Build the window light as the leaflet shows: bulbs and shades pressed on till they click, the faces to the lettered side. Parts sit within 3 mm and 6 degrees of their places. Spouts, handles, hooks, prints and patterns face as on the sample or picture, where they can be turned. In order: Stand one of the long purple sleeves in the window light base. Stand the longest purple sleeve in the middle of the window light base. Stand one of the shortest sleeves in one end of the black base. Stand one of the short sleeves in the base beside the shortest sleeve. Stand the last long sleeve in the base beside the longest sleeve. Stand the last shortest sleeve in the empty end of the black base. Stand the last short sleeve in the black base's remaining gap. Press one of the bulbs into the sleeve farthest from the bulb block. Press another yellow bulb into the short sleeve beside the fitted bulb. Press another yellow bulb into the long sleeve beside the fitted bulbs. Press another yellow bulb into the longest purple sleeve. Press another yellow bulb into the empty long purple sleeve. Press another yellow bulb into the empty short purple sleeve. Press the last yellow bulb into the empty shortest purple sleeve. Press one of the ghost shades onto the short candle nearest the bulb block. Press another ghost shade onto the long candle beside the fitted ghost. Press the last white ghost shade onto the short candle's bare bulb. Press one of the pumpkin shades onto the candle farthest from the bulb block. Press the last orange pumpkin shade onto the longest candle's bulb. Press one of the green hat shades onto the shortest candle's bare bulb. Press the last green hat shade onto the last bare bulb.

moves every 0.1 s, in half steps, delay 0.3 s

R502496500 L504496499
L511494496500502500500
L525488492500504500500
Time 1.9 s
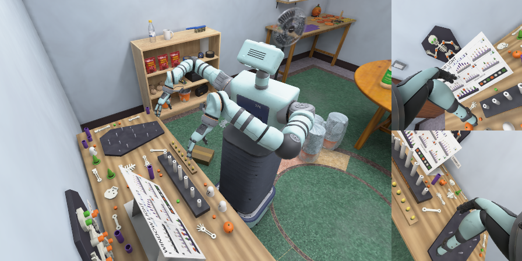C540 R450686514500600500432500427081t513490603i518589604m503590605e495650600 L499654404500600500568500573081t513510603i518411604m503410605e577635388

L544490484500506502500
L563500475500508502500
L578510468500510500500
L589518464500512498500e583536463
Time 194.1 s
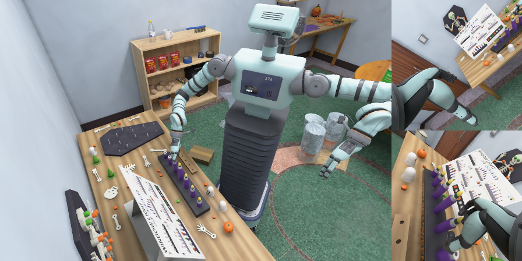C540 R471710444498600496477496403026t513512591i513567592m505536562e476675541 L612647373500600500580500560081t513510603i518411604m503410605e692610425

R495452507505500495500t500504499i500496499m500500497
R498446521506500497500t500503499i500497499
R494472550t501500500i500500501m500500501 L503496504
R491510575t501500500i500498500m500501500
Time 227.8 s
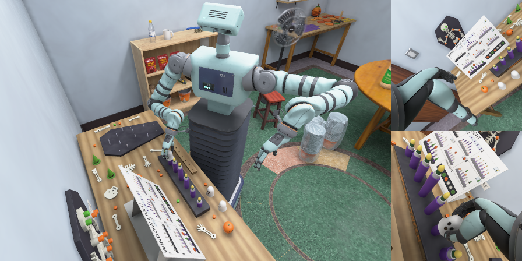C540 R460712454500600500448500415036t513514605i521563606m505563605e434686535 L560647383500600500580500560081t513510603i518411604m503410605e640609436

R500484502
R498490502
Rt500501500
hold
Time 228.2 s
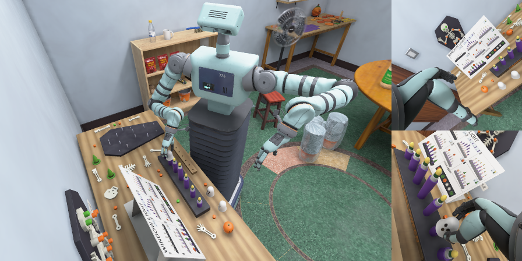C540 R460709454500600500448500415038t512513605i520565606m505564605e434686534 L560647383500600500580500560081t513510603i518411604m503410605e640609436

hold
R503482504t500506500i500494500m500494500
R505470505t500511500i500488500m500489500
R503474506t500512500i500487500m500488500
R501484504t500505499i500496499m500497499
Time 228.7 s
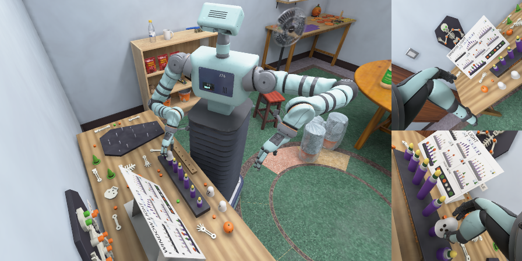C540 R460707454500600500448500415036t513515605i520564606m505563605e435686534 L560647383500600500580500560081t513510603i518411604m503410605e640609436

Rt502522492i498488496m499489495
Rt500502500i500497500m500497500
R500500502t501509497i499494499m500495499
R500502502t503522488i498487495m500488495
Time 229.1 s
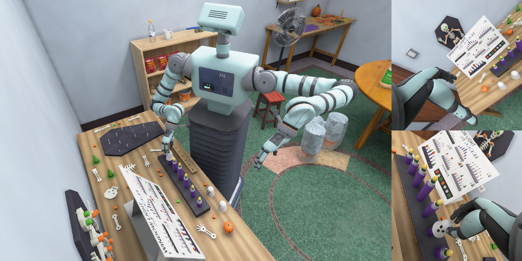C540 R461704454499600500448500415012t513528603i520552605m505553604e436687533 L560647383500600500580500560081t513510603i518411604m503410605e640609436

R498504502t500498501i501500500m500500501
R498506502t501511496i499493498m499494498
R499510504t499489505i501505502m500506503
R501518504i501505502m500505502
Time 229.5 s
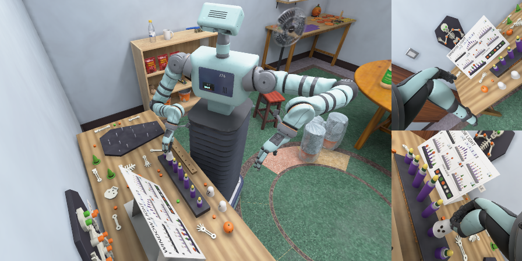C540 R461705454500600500448500415000t514540600i519545604m506544602e436687533 L560647383500600500580500560081t513510603i518411604m503410605e640609436

R501524506i502507502e489494508
R499532506502500498500t500492502m500505502
R497538507t500496501i502508503m500505503
R497544509t500498500i502509503
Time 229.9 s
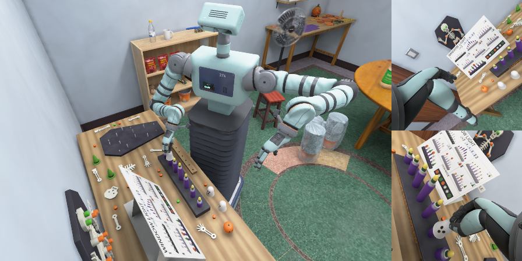C540 R461705454499600499448499415002t513532604i519546604m505547603e435686534 L560647383500600500580500560081t513510603i518411604m503410605e640610436

Ri502510504m501507504
R496500499500500500500i502512505m501508505 L494498499
Rt500499500i502512505m501509505
Ri501505501
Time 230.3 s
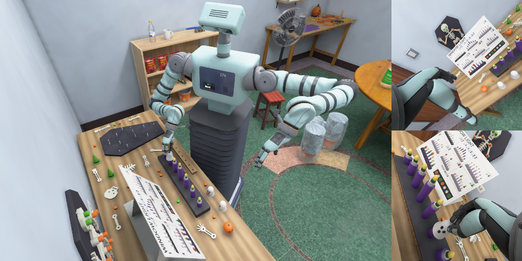C540 R461706454499600497447497415005t513529604i519546603m505547602e434685535 L560647384500600500580500560081t513510603i518411604m503410605e640610436

Ri499496499m500499499
Ri499494498m499496498
Rt499500500i499497498m499498498
R498488502502500500500t500493500i500505499m500505499
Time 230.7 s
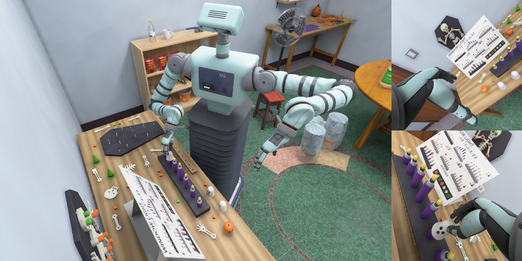C540 R460706453499600497447497415015t513527604i521555607m506555607e435686534 L559647383500600500580500560081t513510603i518411604m503410605e640610436

R496470501504500497500t500485500i500512500m500512500
R482456503504494497500t500482500i500515500m500515500e490492490
R463450511502488500500t500488500e464474502
R440450517500482500500
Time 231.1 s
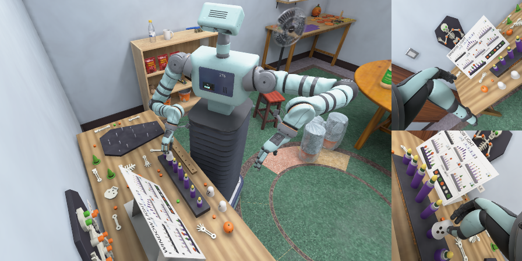C540 R460703453500600499447499415023t513522604i520557605m505557605e436687533 L560647383500600500580500560081t513510603i518411604m503410605e640610436

R420456520500480500500t500499500
R410458522500478500500
R410458520500478500500
R410458520500478500500e454442553
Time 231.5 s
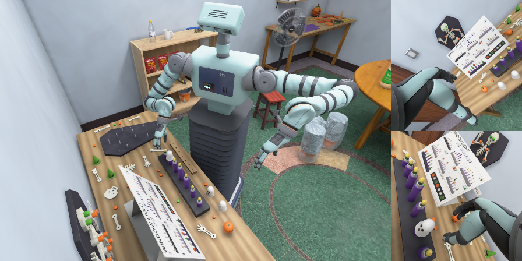C540 R448693456500600500458500409045t512510604i520568605m505568605e424678538 L560647383500600500580500560081t513510603i518411604m503410605e640609436

R410456520500478500500e466446551
R410456522500478500500e473448545
R412458521500478502500e480454538
R418464518500480502500e486466527
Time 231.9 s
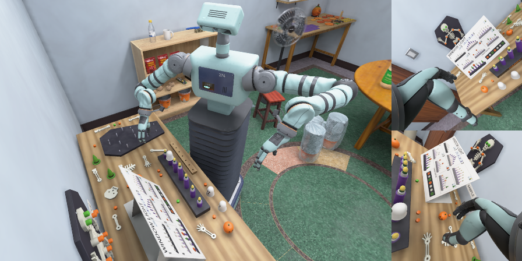C540 R428684460501600500475500403045t512511604i520568605m505568605e413664550 L559647383500600500580500560081t513510603i518411604m503410605e640609436

R428470517498482500500
R446488514500486500500
R463502511500490502500
R481506505
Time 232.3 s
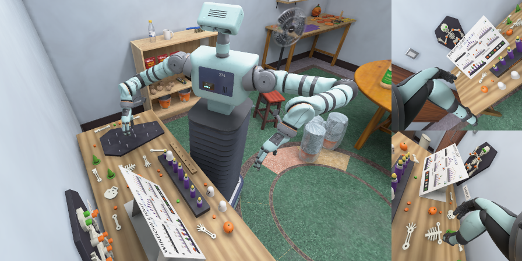C540 R410676464501600500490500400045t512511604i520568605m505568605e410656556 L559647383500600500580500560081t513510603i518411604m503410605e640609436

hold
hold
hold
hold
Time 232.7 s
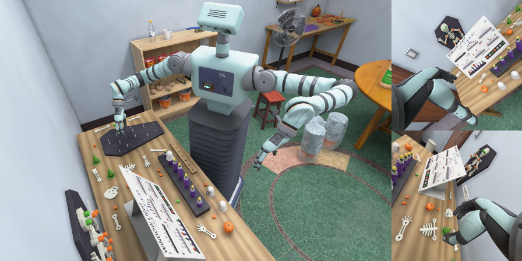C540 R404677465500600500495500400045t512511604i520568605m505568605e410656557 L559647383500600500580500560081t513510603i518411604m503410605e640609436

hold
hold
R502498502
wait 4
Li501500500
Lm501500500
Li502500500m502500500
hold
hold
hold
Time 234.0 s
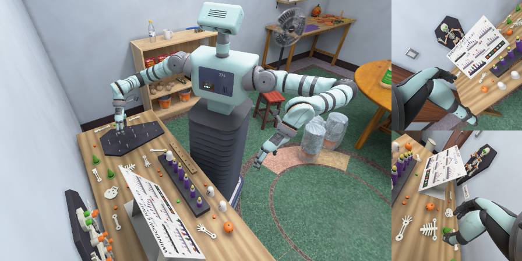C540 R405677465500600500495500400045t512511604i520568605m505568605e410656557 L559647383500600500580500560081t513510603i520411604m505410605e640609436

hold
L498484502500494500500t500499500i500503501m500501500
L492476503500486500500t500494501i500509501m500507500
L479500506498480500500t500489501i500514501m500512500
L469536507500474500500t500487501m500512500
L465560508500470500500t500494500i500503500m500505500
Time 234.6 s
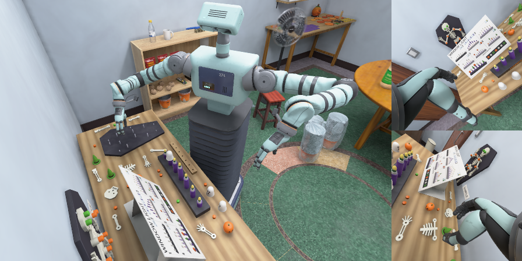C540 R405677465500600500495500400045t512511604i520568605m505568605e410656557 L559645383500600500577499564081t513508604i520415605m505412605e639608435

L465572508498468500500t500495500i500502500m500505500
L465574510498466500500t500494500i500503500
R502496502 L466576512500464502500t501478499i499512500m500511499
L465574510500464502500t500495500i500501500m500502500
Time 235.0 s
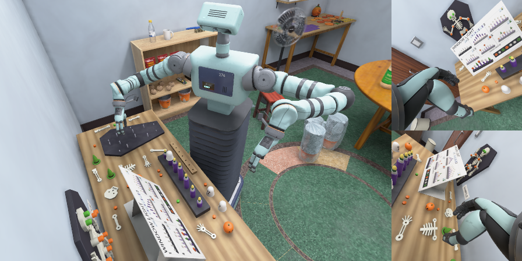C540 R405677465500600500495500400045t512511604i520568605m505568605e410656557 L551657384501600500561500580061t513498604i520424606m505423605e635618429

L465574510500466500500t500505500m500499500
L465574510500466500500
L467576510498464500500
L467576510498464500500i500499500
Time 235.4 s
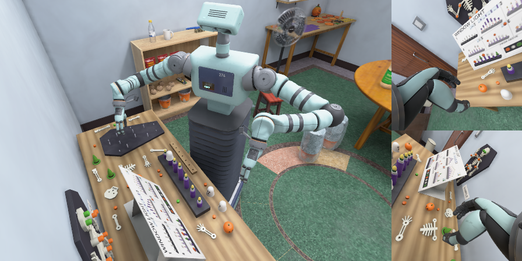C540 R405677465500600500495500400045t512511604i520568605m505568605e410656557 L543674386500600500537500593047t513488605i520429606m505428605e626632422

L465576510500466500500
L467576510500466500500
L467576510498466500500
L471576509498466500500
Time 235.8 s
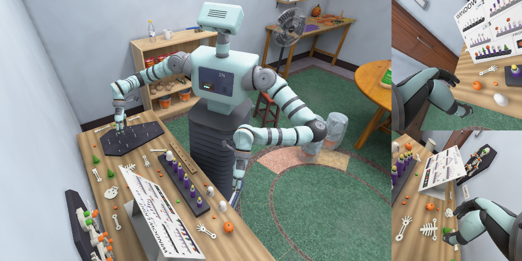C540 R405677465500600500495500400045t512511604i520568605m505568605e410656557 L535692388500600500511500599056t513495605i520427606m505426605e613648418

L475576506500466500500
L483572505500468500500
L491564506500474500500
L499548504498482500500
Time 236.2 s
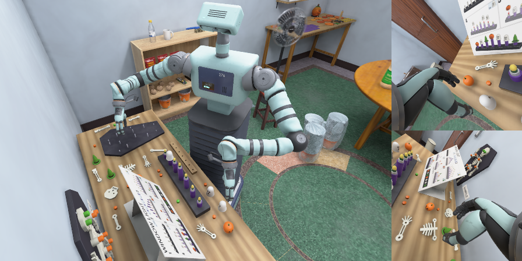C540 R405677465500600500495500400045t512511604i520568605m505568605e410656557 L528709390500600500485500599057t513496605i520426606m505426605e600662421

L502532502
L502516500500498502500
hold
hold
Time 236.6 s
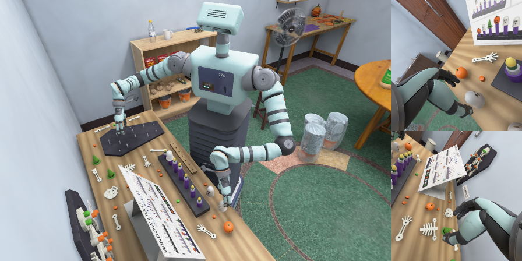C540 R405677465500600500495500400045t512511604i520568605m505568605e410656557 L527721390501600500471501596057t513496605i520426606m505426605e594669424

L502496502
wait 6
L504496501
hold
L502496502
hold
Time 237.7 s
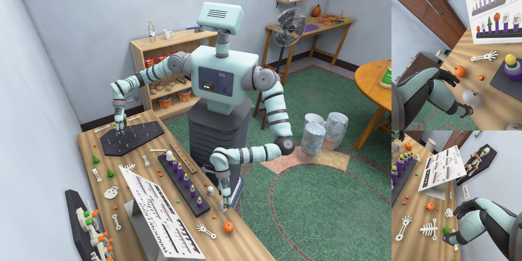C540 R405677465500600500495500400045t512511604i520568605m505568605e410656557 L527722390500600500471500596057t513496605i520426606m505426605e594669424

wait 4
L502514500t500495500i500504500m500506500
L502532500498500500500t500490500i500510500m500511500
L500540500t500489500i500511500m500512500
L500540500t500490500i500510500m500505500
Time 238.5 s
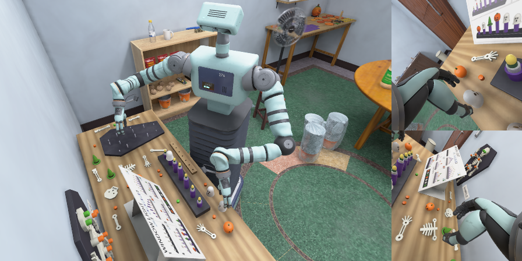C540 R405677465500600500495500400045t512511604i520568605m505568605e410656557 L527722390500600500471500596056t513496605i520426606m505426605e594669424

L502530500500500500500t500497500m500505500
L502516502t500497500
Lt500499500i500502500m500501500
Lt500493499i500504499m500503499
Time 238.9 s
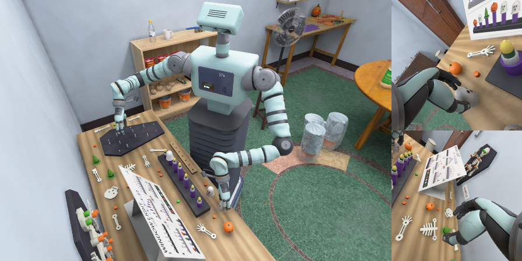C540 R405677465500600500495500400045t512511604i520568605m505568605e410656557 L527731390500600500471501596034t513484605i520438606m505437605e592672426

L502498500t501488497i500506498m500505498
Lt500490498i500507499m500505499
hold
hold
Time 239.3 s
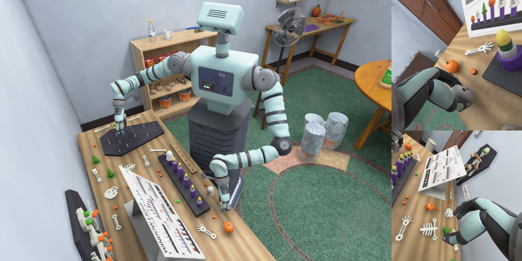C540 R405677465500600500495500400045t512511604i520568605m505568605e410656557 L527732390500600500471500596029t513482605i520441605m505440605e592672426

L502482502500502500500t501493499i499505499e505492491
L501466504500506500500t501495499i499504499m500502499e510484486
L499458506500518500500t501496499
L495456509500530500500t501497499i499503499
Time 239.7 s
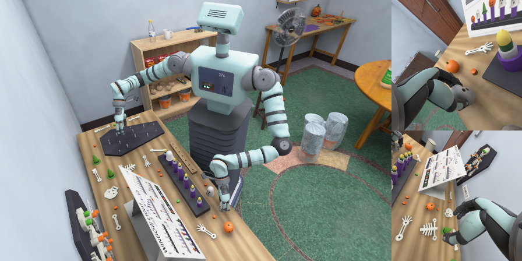C540 R405677465500600500495500400045t512511604i520568605m505568605e410656557 L527732390500600500471500596027t512481604i521442606m505441605e593671425

L490460514502536500500m500501500
L487464519502536500500i500502500
L484466523500536500500t501493499i500503499m500502500
L482470525500536500500t501488498i499506499m500504499
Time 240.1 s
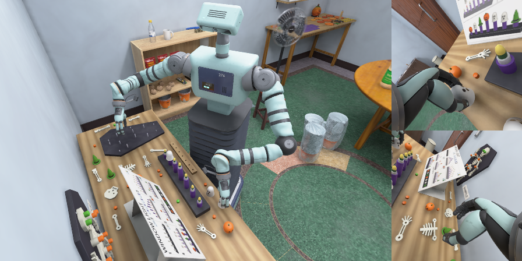C540 R405677465500600500495500400045t512511604i520568605m505568605e410656557 L526724391500600499484501599028t513483604i520442605m505441604e596667423

L481474528500536500500t501487498m500505499
L479476530500538502500t501489498
L477478530502538502500t501492499m500504499e503476485
L477478530502536500500t501495499i500505499m500503499
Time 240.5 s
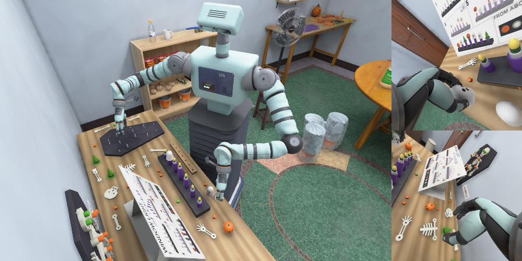C540 R405677465500600500495500400045t512511604i520568605m505568605e410656557 L522717396501600500515500599027t513481604i520442605m505441605e600662420

L477478530500534500500t501496499i500504499m500502499
L479480532500536500500t501496499i500503499
L479480532500536500500t500497500m500501500
L479480532500536502500i499502500
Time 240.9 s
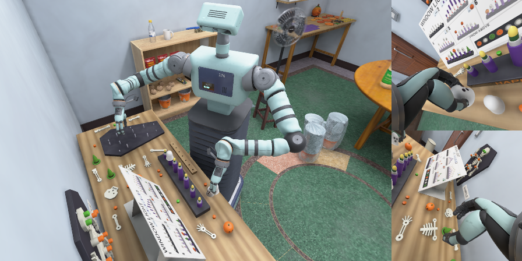C540 R405677465500600500495500400045t512511604i520568605m505568605e410656557 L516712403500600500542500591027t513482604i520442606m505441605e600658417

L479482532502536502500t500496500
L479482532502536500500
L480480534500536500500t501497499m500500499
L480480534500536500500i500502499e489476486
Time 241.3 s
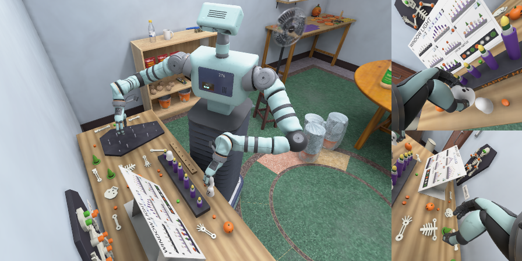C540 R405677465500600500495500400045t512511604i520568605m505568605e410656557 L511709410500600500566500576029t513483605i520442606m505441605e600654416

L482482534500536500500
L480480534502536502500t500498500
L480480534502536502500t500494499i500504499m500502500
L481480532500536500500t500489498i499506499m500504499
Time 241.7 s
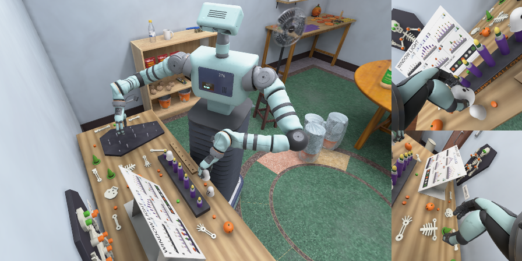C540 R405677465500600500495500400045t512511604i520568605m505568605e410656557 L506705417501600499584500555029t513483604i520442606m505441605e598650413

L479480532500538500500t501485497i499507499m500506499
L477480530500538500500t501486497
L475480529502536500500t501490498m500505499
L475480529502536500500t501493499i499505499m500503499
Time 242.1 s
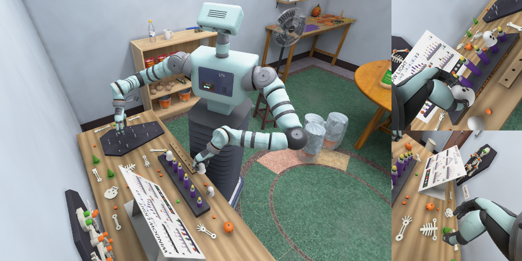C540 R405677465500600500495500400045t512511604i520568605m505568605e410656557 L501701424500600499596500529027t513482604i520442605m506441605e594646410

L472478525500536502500t501495499i499504499
L472480523500536502500t501496499m500502499
L469480522500536500500t501497500i500503499m500501500
L467480522500536500500i500502499
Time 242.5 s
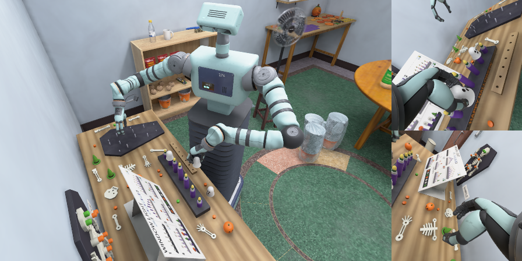C540 R405677465500600500495500400045t512511604i520568605m505568605e410656557 L495698430500600500600500501027t513482604i520442606m506441605e587641408

L467480520502536500500t500497500
L466480516500536500500
L466480514500536500500
L466482512500536500500t500498500i500501500
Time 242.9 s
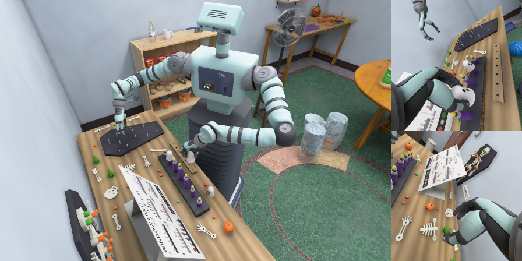C540 R405677465500600500495500400045t512511604i520568605m505568605e410656557 L488694435500600500596500473028t513483605i520443605m506441605e577636406

L464484512500536502500m499500500
L464486512500536502500
L464492512500536500500
L463500511500536500500
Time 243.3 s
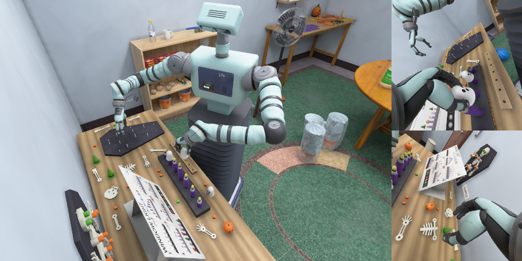C540 R405677465500600500495500400045t512511604i520568605m505568605e410656557 L479690438501600500585499448029t513483605i520442605m506441605e566634406

L469510509500536502500m501500500
L479522508498534502500
L490530504498526500500
L498528502500516500500
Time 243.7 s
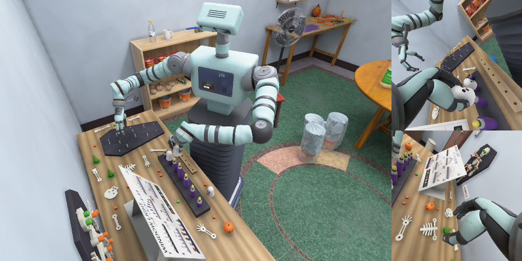C540 R405677465500600500495500400045t512511604i520568605m505568605e410656557 L471690440501600501568500426029t513483605i520442605m505441605e554637410

L502516502
hold
hold
hold
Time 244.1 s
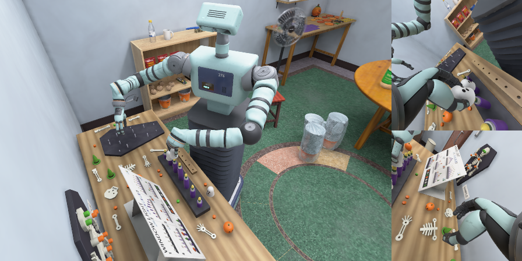C540 R405677465500600500495500400045t512511604i520568605m505568605e410656557 L468696441500600501554500416029t513483605i520442605m506441605e550642413

hold
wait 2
L502502502500496500500
L502508500500490500500
L502510500500488500500
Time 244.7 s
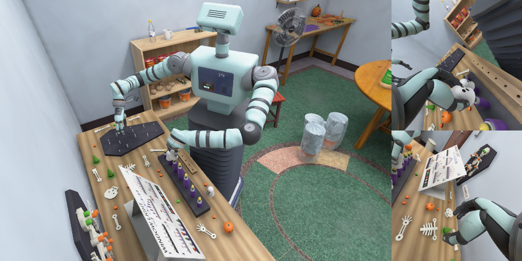C540 R405677465500600500495500400045t512511604i520568605m505568605e410656557 L468697441500600500554500416029t513483605i520442605m506441605e550642413

L504514501498488500500
L504522501
L502528500
L502526500
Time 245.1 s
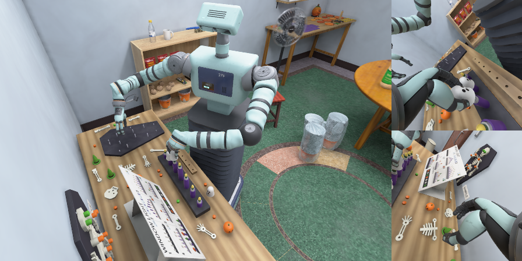C540 R405677465500600500495500400045t512511604i520568605m505568605e410656557 L468700441500600500561500421029t513483605i520442605m506441605e551643413

L502522502
L502516502
L504510501
L504504501
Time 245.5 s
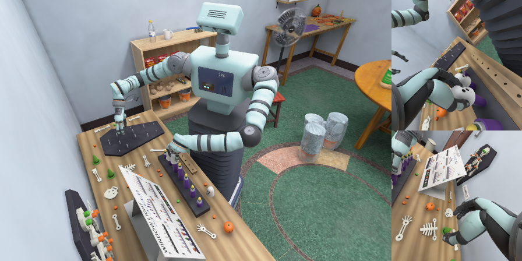C540 R405677465500600500495500400045t512511604i520568605m505568605e410656557 L468706441501600500561499421029t513483605i520442605m506441605e551647415

hold
L502498500
hold
hold
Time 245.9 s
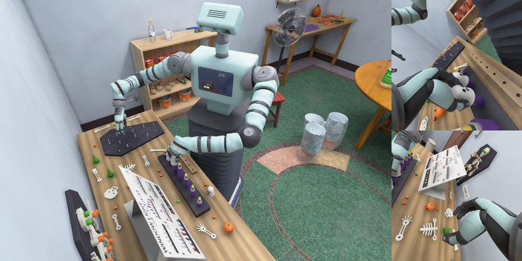C540 R405677465500600500495500400045t512511604i520568605m505568605e410656557 L468708441500600500561499421029t513483605i520442605m506441605e551648415

Lt500499500i500501500
Lt500501500i500499500m500499500
L502496502t500502500i500498500m500498500
Lt500503500i500498500m500497500
Lt500503500i500497500m500497500
L504496501t500503500i500495500m500496500
L504490501t500501500
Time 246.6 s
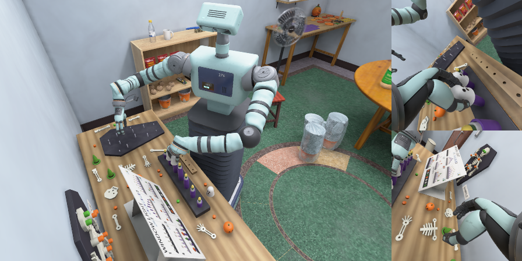C540 R405677465500600500495500400045t512511604i520568605m505568605e410656557 L468707441500600500561499421032t513485605i520440605m506439605e551648415

L502484502
L502480502
L502480502
L502486502
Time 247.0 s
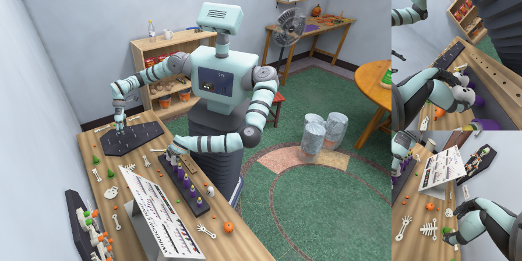C540 R405677465500600500495500400045t512511604i520568605m505568605e410656557 L468706441500600499561499421039t513487605i520436605m506435605e551647415

hold
hold
hold
L504482497t500492500i499506500m500506500
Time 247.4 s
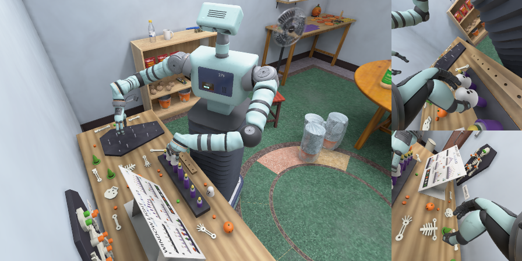C540 R405677465500600500495500400045t512511604i520568605m505568605e410656557 L468704441500600499561499421039t513487605i520435605m506435605e551646414

L504470497t500487500i500512500m500511500
L504474497t500486500i500513500m500512500
L504484499t500493498i500504499m499503499
Lt502476491i498512496m499512495
Lt499498500i500503500m500504500
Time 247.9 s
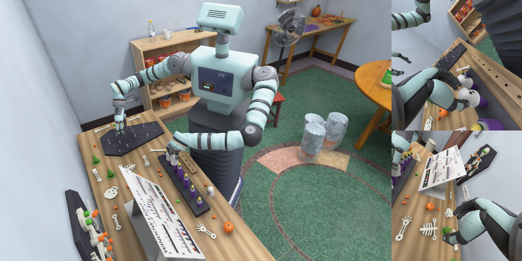C540 R405677465500600500495500400045t512511604i520568605m505568605e410656557 L468700440500600500561499421023t513478605i520443606m506442606e552643413

L502498502t501484494i499510497m500509497
L502502502t504474483i497516493m499514493
L502504500500500502500t500501500i499500500m500501500
L502506500t499513504i501495502m500495503
